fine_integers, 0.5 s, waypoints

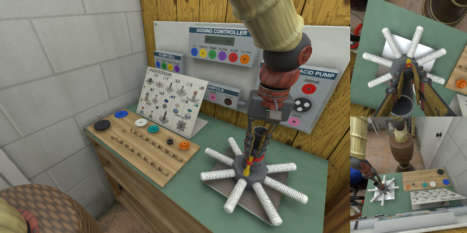R 532 -387 207, 0 0 -100, -16 99 0, 20. Base. Camera 112 -348 571, 73 39 -56, 45 -89 -3
53219,-38676,20694,2598,-31302,28,1964,0,0,0

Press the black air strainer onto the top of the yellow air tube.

53255,-38693,20767,2588,-31395,155,5981,-5,1,2
